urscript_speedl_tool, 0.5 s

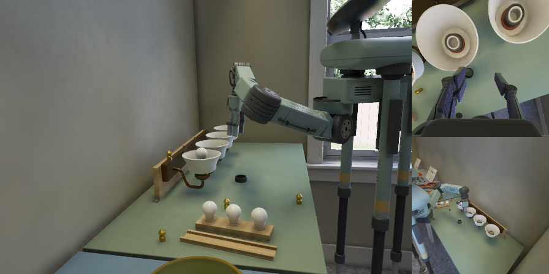R 119 256 1301, -9 99 6, 60 0 80, 60. Base. Camera 454, -1 21 98, 100 5 0

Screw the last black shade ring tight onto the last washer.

speedl(in_tool([-0.095, -0.089, 0.173, 0.03, 0.03, -0.25]), a=5)
rq_move(128)
set_base([0.000, 0.000, 0.000])
